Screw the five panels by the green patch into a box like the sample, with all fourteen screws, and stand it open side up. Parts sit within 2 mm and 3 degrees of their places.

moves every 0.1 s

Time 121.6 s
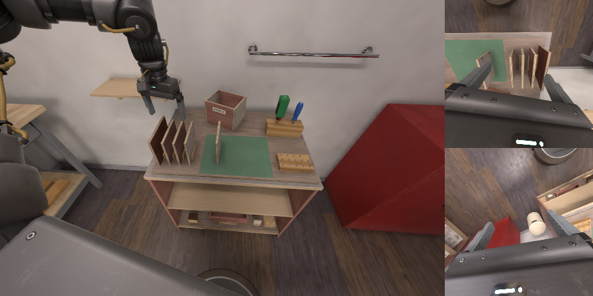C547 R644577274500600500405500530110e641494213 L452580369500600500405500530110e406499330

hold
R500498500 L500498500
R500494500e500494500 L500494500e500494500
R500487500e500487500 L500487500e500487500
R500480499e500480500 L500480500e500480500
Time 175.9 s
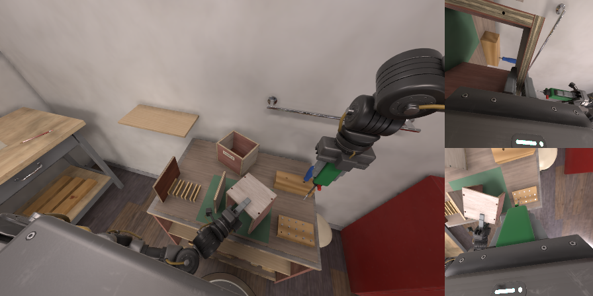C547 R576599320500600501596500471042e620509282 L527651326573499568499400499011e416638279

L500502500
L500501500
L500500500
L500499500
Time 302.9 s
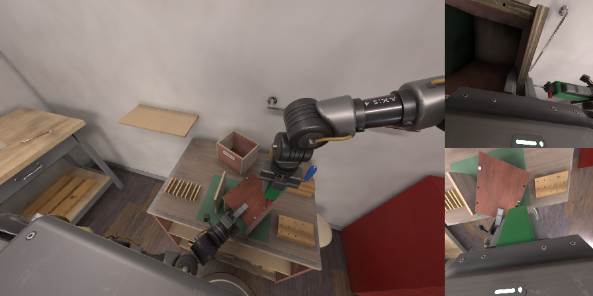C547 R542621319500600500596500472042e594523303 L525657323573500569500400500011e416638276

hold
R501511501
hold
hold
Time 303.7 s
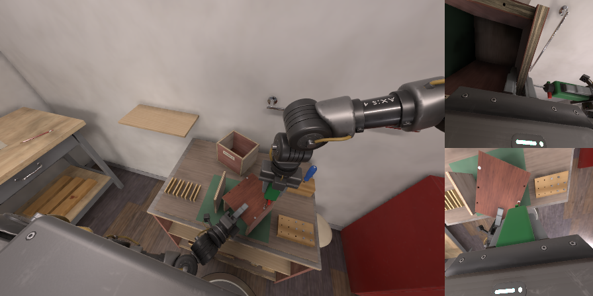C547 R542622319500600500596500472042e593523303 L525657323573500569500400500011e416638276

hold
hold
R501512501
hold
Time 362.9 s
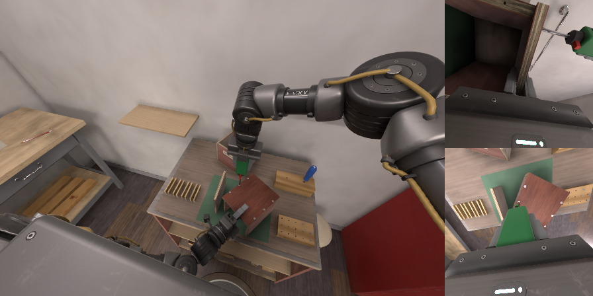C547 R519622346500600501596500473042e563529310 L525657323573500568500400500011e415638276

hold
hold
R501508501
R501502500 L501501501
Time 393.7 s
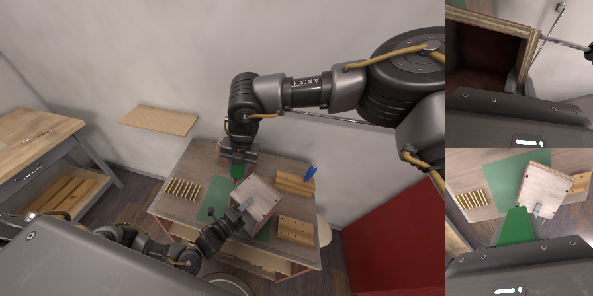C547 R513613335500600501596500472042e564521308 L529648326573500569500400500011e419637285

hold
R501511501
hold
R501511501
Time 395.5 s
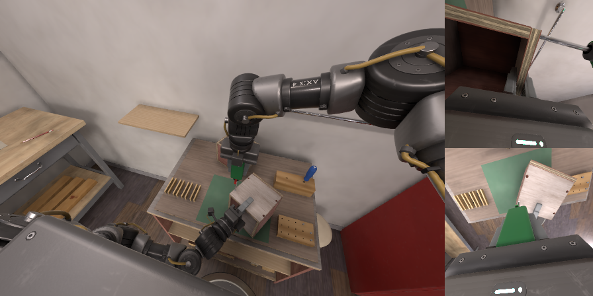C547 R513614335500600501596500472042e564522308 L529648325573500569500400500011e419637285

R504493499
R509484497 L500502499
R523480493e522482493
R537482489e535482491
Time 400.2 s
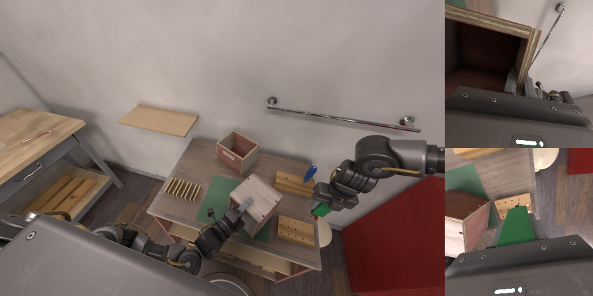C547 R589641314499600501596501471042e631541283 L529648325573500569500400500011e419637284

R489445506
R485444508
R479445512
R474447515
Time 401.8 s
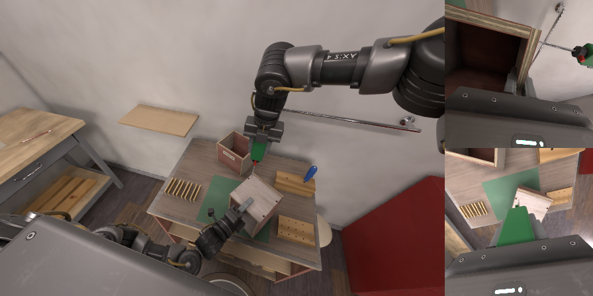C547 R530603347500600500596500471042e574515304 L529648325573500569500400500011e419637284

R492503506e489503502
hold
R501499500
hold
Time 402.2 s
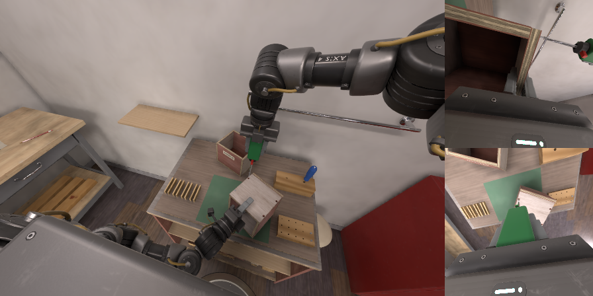C547 R528603348500600501596501471042e570516305 L529648325573500569500400500011e419637284

hold
R500501500
R500503500
R500506500
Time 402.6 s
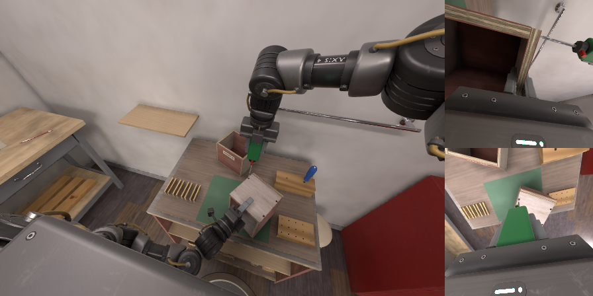C547 R528604348500600501596501471042e570516305 L529648325573500569500400500011e419637284

R501509500
R501511500
R501511499
R500508499
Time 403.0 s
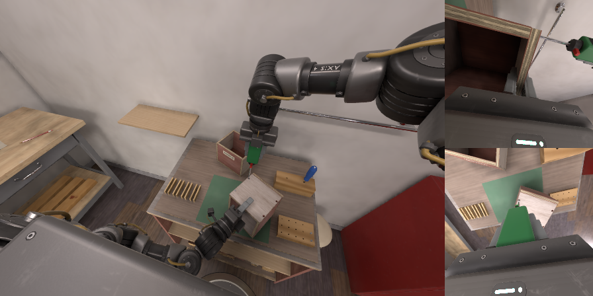C547 R528609348500600501596501471042e571519306 L529648325573500569500400500011e419637284

R500505500
R500502500
R501502500
L500502500
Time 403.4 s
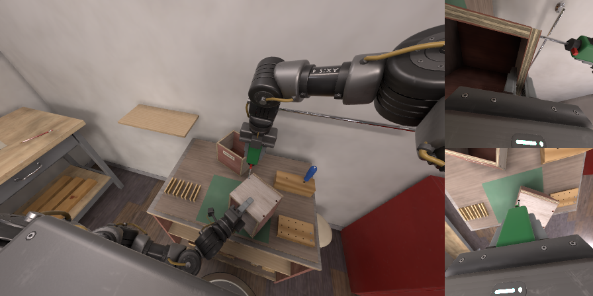C547 R528610348499600501596501471042e571520307 L529648325573500569500400500011e419637285

hold
hold
R501503500
hold
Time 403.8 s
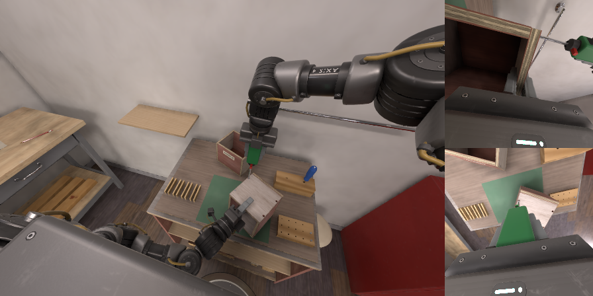C547 R528610349500600501596501471042e571520307 L529648325573500569500400500011e419637285

hold
R500504500
hold
R500505501
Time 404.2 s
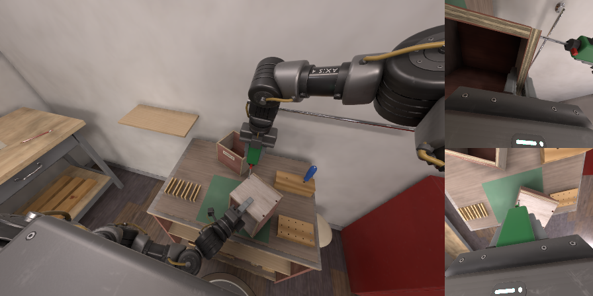C547 R528610349500600501596500471042e571520307 L529648325573500569500400500011e419637285

R501505501
L501502500
hold
hold
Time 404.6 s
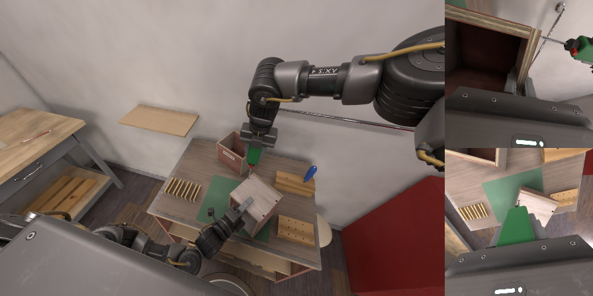C547 R529610349500600501596500471042e571520307 L529648325573500569500400500011e419637285

hold
R501506501
R501507501
R501509501
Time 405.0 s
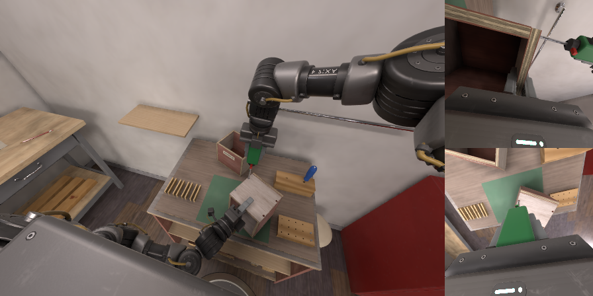C547 R529610349500600501596501471042e571521307 L529648325573500569500400500011e419637285

R501510501 L501502501
hold
R501511501
hold
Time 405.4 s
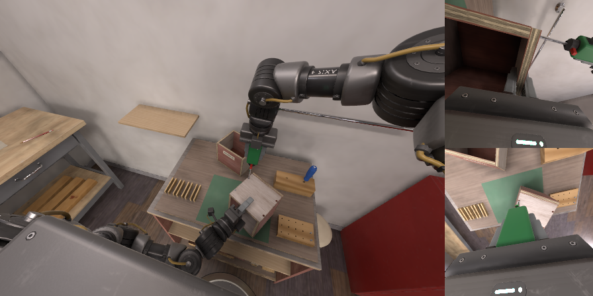C547 R529610349500600501596501472042e571521308 L529648326573500569500400500011e419637285

hold
hold
R501511501
hold
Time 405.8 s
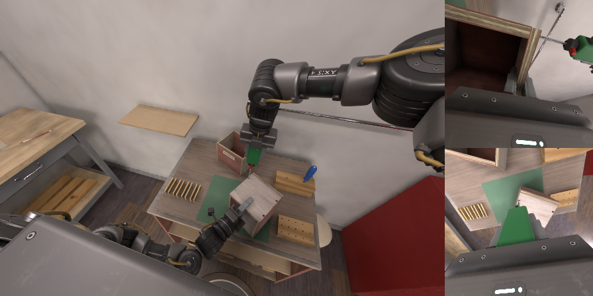C547 R529611349500600501596501472042e571521308 L529648326573500569500400500011e419637285

hold
R501511502
hold
hold
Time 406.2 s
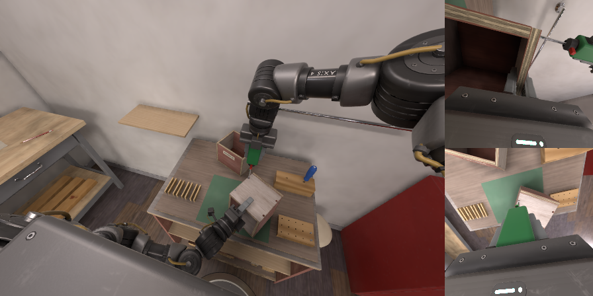C547 R529611349500600501596501472042e571521308 L529648326573500569500400500011e419637285

hold
R501510501
R501510501
R501510501 L501502501501501500500
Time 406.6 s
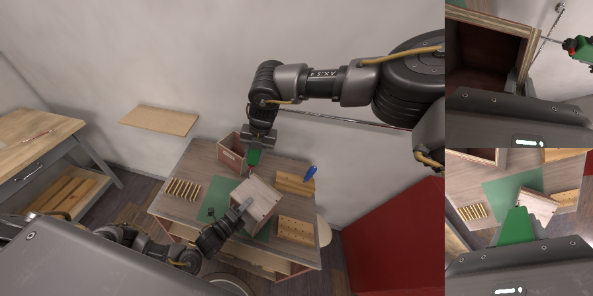C547 R529611349500600501596501472042e571522308 L529648326573500569500400500011e419637285

hold
R500510501
R500510501
hold
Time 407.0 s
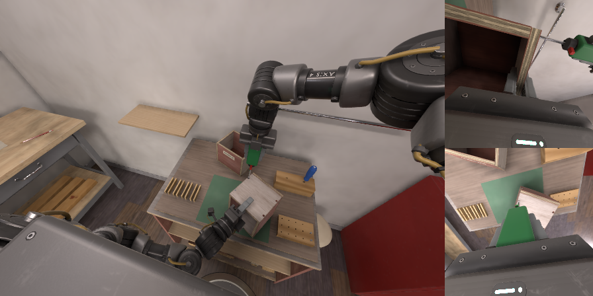C547 R529612349500600501596500472042e570522308 L529648326573500569500400500011e419637285

R501511501
hold
hold
hold
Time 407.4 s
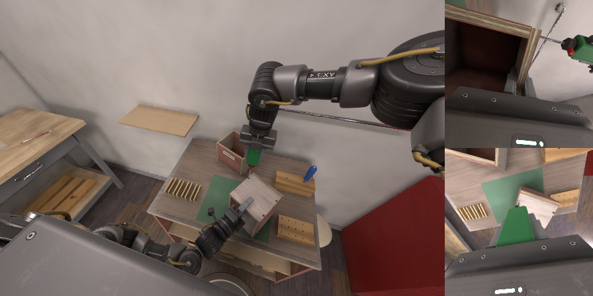C547 R529612349500600501596501472042e571522308 L529648326573500569500400500011e419637285

R501511502
hold
R500511501
R500511501
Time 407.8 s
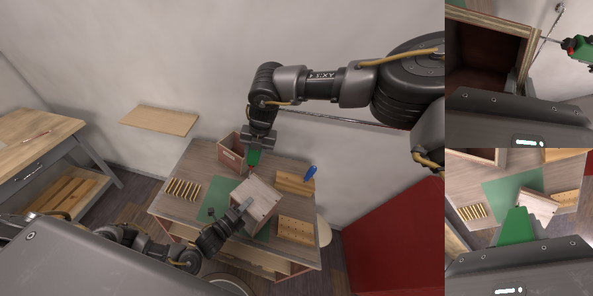C547 R529612349500600501596500472042e571522308 L529648326573500569500400500011e419637285

hold
R501511501
hold
R501511501
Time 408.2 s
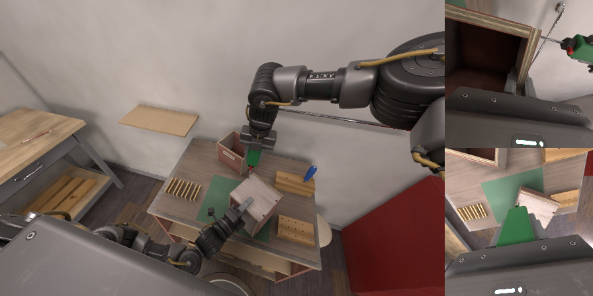C547 R529613349500600501596501472042e571522308 L529648326573500569500400500011e419637285

hold
R501511501
hold
R501511502
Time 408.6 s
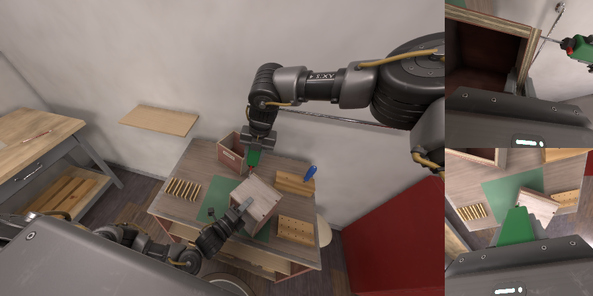C547 R529613349500600501596501472042e571523308 L529648326573500569500400500011e419637285

R500512502
hold
hold
R501512501
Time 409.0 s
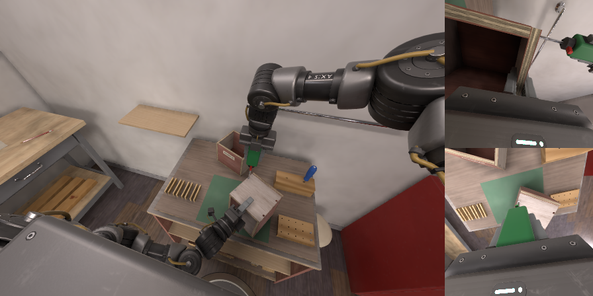C547 R529613349500600501596500472042e570523308 L529648326573500569500400500011e419637285

hold
hold
hold
R500512501
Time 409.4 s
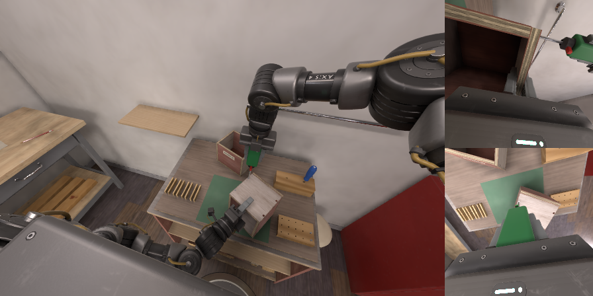C547 R529613349500600501596501472042e571523308 L529648326573500569500400500011e419637285

hold
hold
R501512502
hold
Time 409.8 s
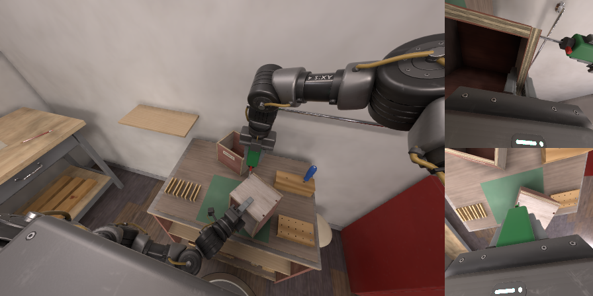C547 R529614349500600501596500472042e570523308 L529648326573500569500400500011e419637286

hold
hold
hold
hold
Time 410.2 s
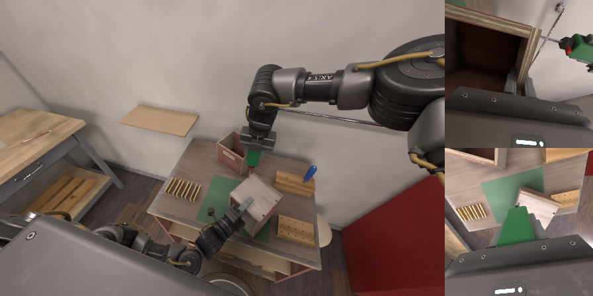C547 R529614349500600501596500472042e571523308 L529648326573500569500400500011e419637285

hold
R500507501 L500502501
R501502500 L500502500
R503493498
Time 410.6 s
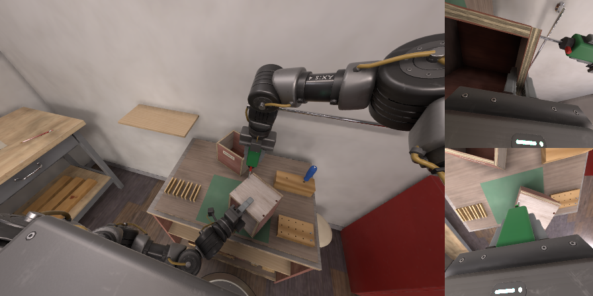C547 R529614348500600501596501472042e571523307 L529648325573500569500400500011e419637285

R507484494
R519481485 L500502499
R529484476
R540490469e548485485
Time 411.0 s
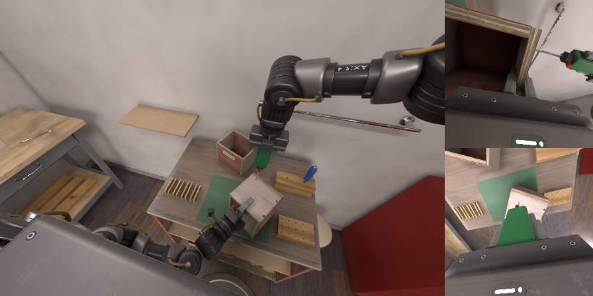C547 R537607341500600501596501471042e580518304 L529648325573500569500400500011e419637284

R546495464
R548498462
R547502463
R547505463
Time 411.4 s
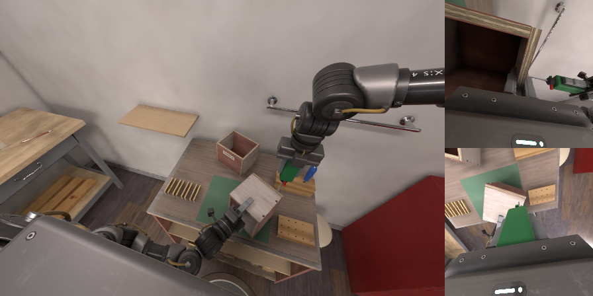C547 R556607327499600501596501471042e602515296 L529648325573500569500400500011e419637284

R547510463e547503474
R546515464e545506473
R545520465e543512473
R541525468e539518475
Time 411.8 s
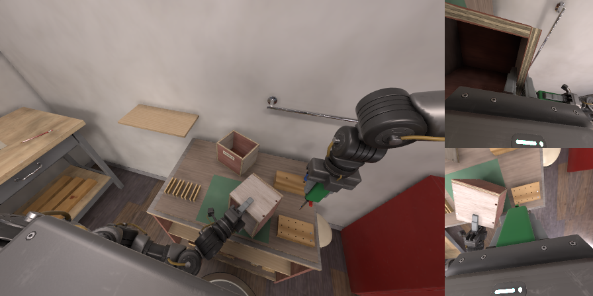C547 R575614312499600501596501471042e621518285 L529648325573500569500400500011e419637284

R538531470e535523477
R534538473e531529480
R530543476e526533483
R525548480e519537488
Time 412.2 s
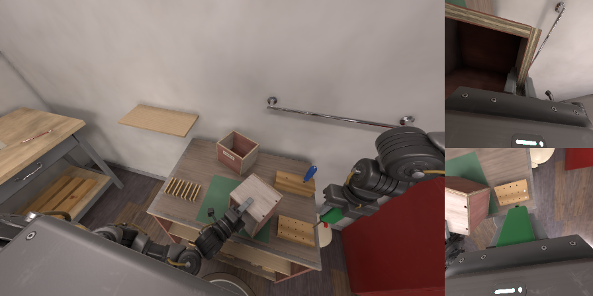C547 R588631302499600501596501471042e634529277 L529648325573500569500400500011e419637284

R520550484e516538490
R513544490e509533495
R508535493e504526498
R503520497
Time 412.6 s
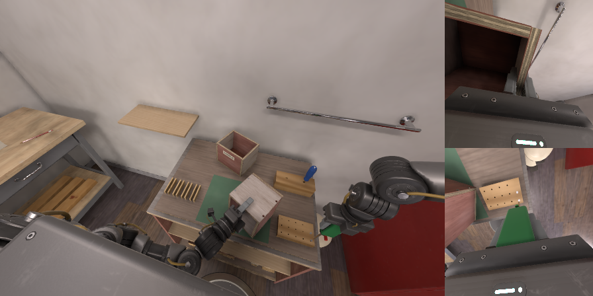C547 R593648297500600501596501471042e638543274 L529648325573500569500400500011e419637284

R501508499
hold
R500499500
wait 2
R500501500
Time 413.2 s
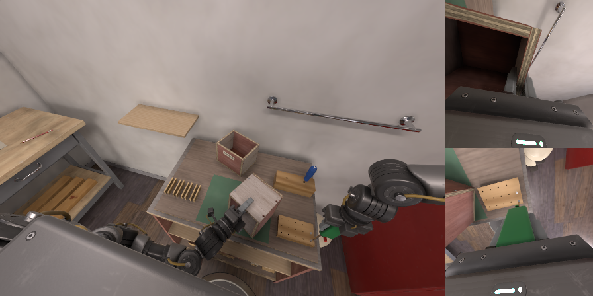C547 R593649297500600501596501471042e639545274 L529648325573500569500400500011e419637284

R500503501
R499506501
R499508501 L500502500
R500508500
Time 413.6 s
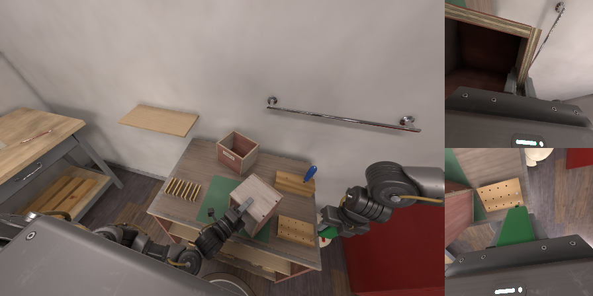C547 R593652298500600501596501471042e638547275 L529648325573500569500400500011e419637284

R500506501
R500505500
hold
R501502500
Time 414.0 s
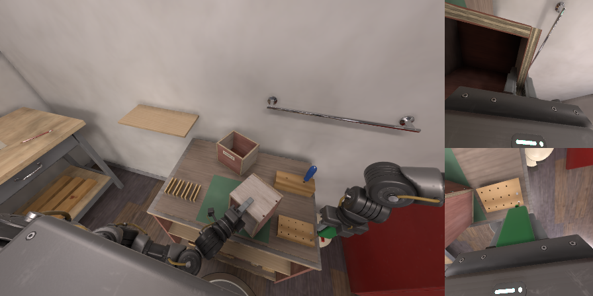C547 R593652298500600501596500471042e638548275 L529648325573500569500400500011e419637285

R501498500
R500488499
R499475499
R496460501
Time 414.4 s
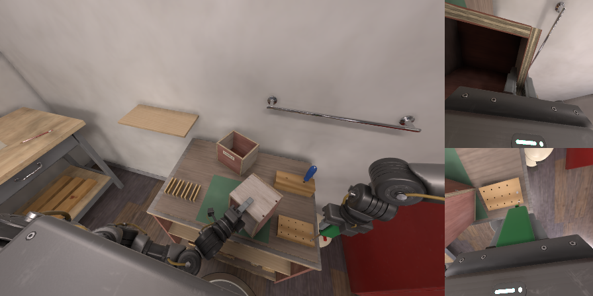C547 R593646298499600501596501471042e638545274 L529648325573500569500400500011e419637284

R494451501e498462497
R489445503e492457500
R484444504e489456501
R477445505e484457504
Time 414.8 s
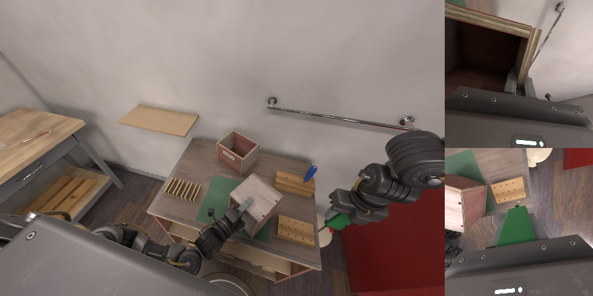C547 R588624299500600501596501471042e636529274 L529648325573500569500400500011e419637285

R471448506e479459508
R463454507e472462514
R456460509e466466518
R451470510e460473523
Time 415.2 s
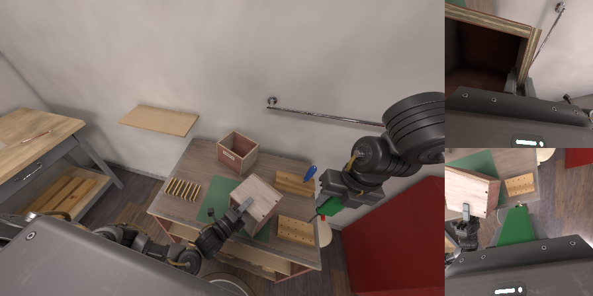C547 R572606302500600501596500471042e626513279 L529648325573500569500400500011e419636285

R447477511e456479526
R444486511e452486529
R442493511e449492529
R447500510e452498526
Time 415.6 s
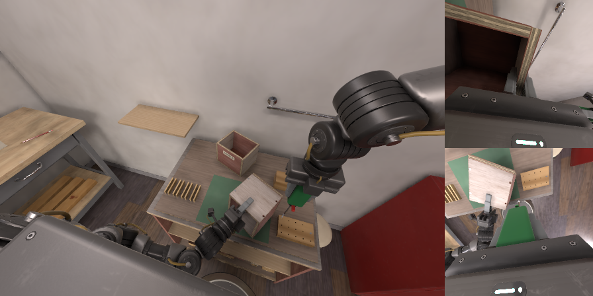C547 R549602306500600501596500471042e606507290 L529648325573500569500400500011e419637284

R454503509e457502521
R470503507e472503513
R484502504e485502507
R495501501e495499502
